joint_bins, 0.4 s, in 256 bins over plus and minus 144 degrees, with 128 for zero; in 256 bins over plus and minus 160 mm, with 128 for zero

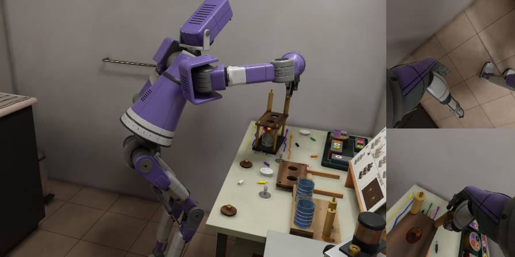R joints 129 28 -100 77 97 -51 6, 633 -36 1016, 0 0 -100, 73 69 0, 32, tips 15 23 124, 24 70 125, 7 70 125, -10 40 65. L joints -4 24 13 63 43 -59 19, 17 365 485, -53 -61 -59, -30 -52 80, 96, tips 15 12 123, 21 -106 124, 4 -106 125, -13 -107 122. Torso joints 408. Base. Camera -553 -1482 1512, 38 85 -37, 92 -39 5

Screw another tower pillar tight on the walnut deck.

121 119 143 103 142 107 78 86 128 128 128 127 128 128 128 128 128 128 128 128 128 128 128 128 128 128 128 255 128 128 128 128 128 128 128 128 128 128 128 128 127 128 128 128
